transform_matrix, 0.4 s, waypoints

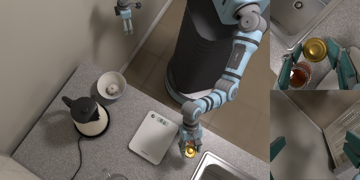R 536 -86 95, 0 0 -100, 0 100 0, 120. L 408 634 125, 3 55 -83, 100 -3 1, 58. Camera 650 716 1280, -6 -33 -94, -97 23 -2
right matrix: -1.000 0.001 -0.003 0.536 0.001 1.000 0.000 -0.086 0.003 0.000 -1.000 0.095; gripper: 0.120
left matrix: 0.020 0.999 0.026 0.408 0.832 -0.031 0.554 0.634 0.555 0.011 -0.832 0.125; gripper: 0.058

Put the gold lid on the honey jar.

right matrix: -1.000 0.000 0.000 0.536 0.000 1.000 0.000 -0.085 0.000 0.000 -1.000 0.096
left matrix: 0.246 0.956 0.159 0.374 0.802 -0.293 0.520 0.627 0.544 0.000 -0.839 0.139; gripper: 0.049
